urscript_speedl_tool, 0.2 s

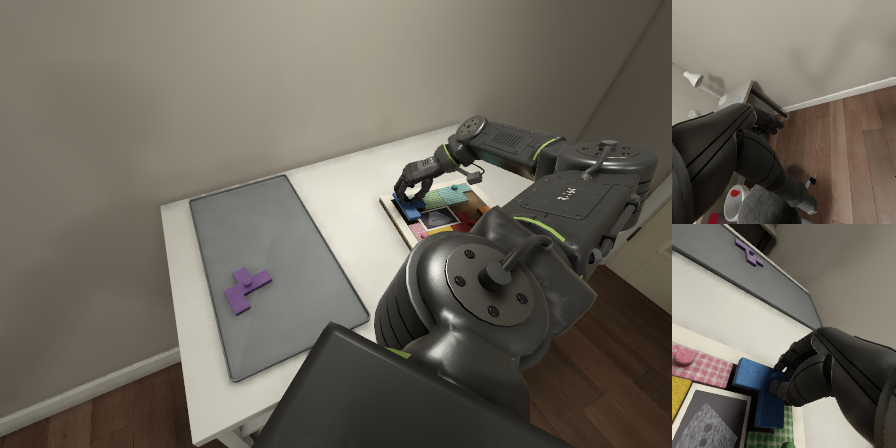R 176 511 573, -11 99 1, -99 -11 4, 8, tips 13 31 104, 18 52 105, 3 50 105, -8 34 56, -18 33 50. L -403 312 -329, 0 100 0, 87 0 -49, 81, tips 13 10 103, 18 -89 104, 3 -90 105, -11 -90 102, -24 -88 86. Base. Head -61 46. Camera 1368, 0 72 69, 100 0 0

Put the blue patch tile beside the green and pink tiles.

speedl(in_tool([-0.001, -0.002, 0.023, -0.03, 0.02, 0.02]), a=5) # right
rq_move(255) # right
set_thumb([0.000, 0.000, 0.000]) # right
set_index([0.000, 0.000, 0.000]) # right
set_middle([0.000, 0.000, 0.000]) # right
set_ring([0.000, 0.000, 0.000]) # right
set_little([0.000, 0.000, 0.000]) # right
speedl(in_tool([0.000, 0.000, 0.000, 0.00, 0.00, 0.00]), a=5) # left
rq_move(0) # left
set_thumb([0.000, 0.000, 0.000]) # left
set_index([0.000, 0.000, 0.000]) # left
set_middle([0.000, 0.000, 0.000]) # left
set_ring([0.000, 0.000, 0.000]) # left
set_little([0.000, 0.000, 0.000]) # left
set_base([0.000, 0.000, 0.00])
set_head([0.00, 0.00])
